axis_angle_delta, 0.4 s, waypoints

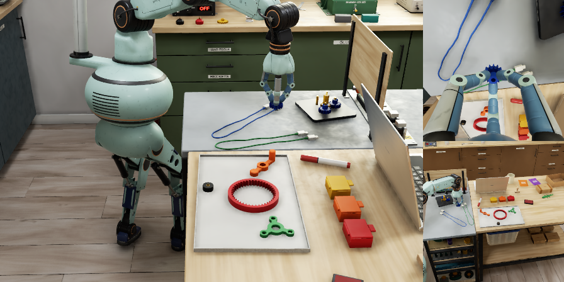R -275 -647 984, 0 0 -100, -21 -98 0, 13, tips 0 -15 146, 13 7 145, -12 6 146. Base. Camera -1647 -1061 1621, 80 37 -48, 42 -91 0

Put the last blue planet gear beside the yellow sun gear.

position: 0.1 -0.1 0.0; rotation: 0.62 0.78 0.07 0.1; gripper: 0.0; thumb: 0.0 0.7 -0.3; index: -0.8 -0.5 -0.4; middle: 0.7 -0.5 -0.4
base: 9.1 -4.5 0.0
